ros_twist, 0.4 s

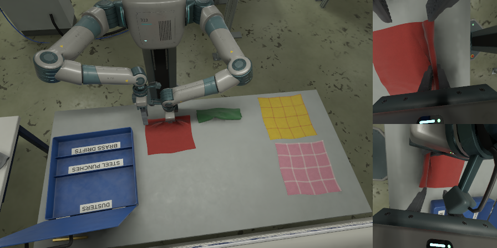R 521 -99 981, 31 0 -95, 95 1 31, 54. L 498 29 906, -9 1 -100, -100 0 9, 16. Base. Camera 1105 12 2045, -45 8 -89, 11 99 4

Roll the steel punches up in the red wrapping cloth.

right_twist: {linear: {x: -0.007, y: 0.014, z: 0.000}, angular: {x: 0.00, y: -0.15, z: 0.01}}
right_gripper: {position: 0.054}
left_twist: {linear: {x: 0.005, y: 0.002, z: 0.020}, angular: {x: -0.01, y: 0.54, z: 0.02}}
left_gripper: {position: 0.008}
cmd_vel: {linear: {x: 0.000, y: 0.000}, angular: {z: 0.000}}
